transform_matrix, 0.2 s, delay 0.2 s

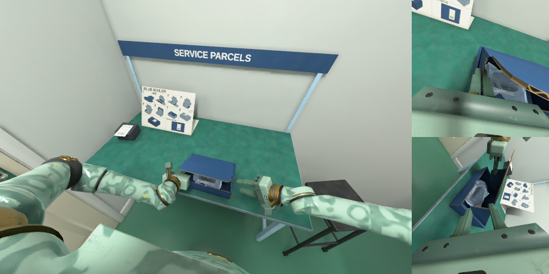R 394 -47 175, 26 80 -54, 28 47 84, 38. L 433 225 115, 86 1 -51, 4 -100 4, 2. Base. Head 16 45. Camera 107 22 714, 68 20 -70, 28 -96 0
right matrix: -0.924 0.279 0.263 0.394 0.370 0.472 0.800 -0.047 0.099 0.836 -0.539 0.175; gripper: 0.038
left matrix: 0.509 0.038 0.860 0.433 0.057 -0.998 0.011 0.225 0.859 0.043 -0.510 0.115; gripper: 0.002
base: 0.000 0.000 0.000
head: 0.280 0.780

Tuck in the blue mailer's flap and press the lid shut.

right matrix: -0.902 0.411 0.135 0.395 0.268 0.286 0.920 -0.041 0.339 0.866 -0.368 0.186
left matrix: 0.514 0.044 0.857 0.434 0.059 -0.998 0.015 0.225 0.856 0.043 -0.515 0.114; gripper: 0.004
head: 0.278 0.780
